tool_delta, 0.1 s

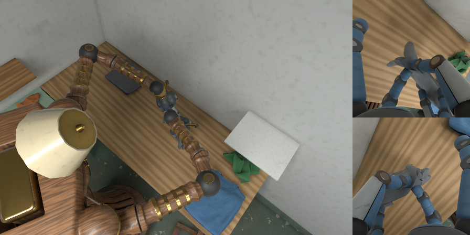R 134 1375 674, 35 93 16, -74 37 -56, 3, tips 0 -12 174, 115 0 177, 2 11 172, -116 0 177. L 48 1375 862, 34 93 15, 74 -37 56, 1, tips 0 9 175, 115 0 177, -3 -11 173, -116 0 177. Base. Camera 2520, 5 87 49, 100 -6 0

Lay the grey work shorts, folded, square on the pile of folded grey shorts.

R503501500500500500497t500520486i500500500m498473479r500500500 L500500499500500500499t500478484i501500499m503528479r500500500 B504506514
